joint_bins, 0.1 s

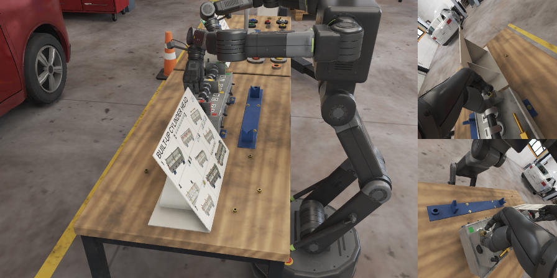R joints 85 48 -97 69 126 -92 -112, 451 -294 188, 0 1 -100, -65 76 1, 8, tips 15 31 124, 15 63 125, 6 44 74, -10 40 66, -21 39 60. L joints 88 6 -103 67 75 -110 151, 514 93 188, 0 0 -100, 2 -100 0, 8, tips 15 -31 124, 16 -63 125, 7 -44 74, -10 -41 66, -21 -39 60. Torso joints 387. Base. Camera 200 1379 860, 16 -82 -55, -98 -18 -1

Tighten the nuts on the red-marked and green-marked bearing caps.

128 127 128 128 127 126 126 22 128 128 128 128 128 128 128 128 128 128 128 128 128 128 128 128 127 129 126 129 127 130 20 128 128 128 128 128 128 128 128 128 128 128 128 128 128 128 128 128 128 128
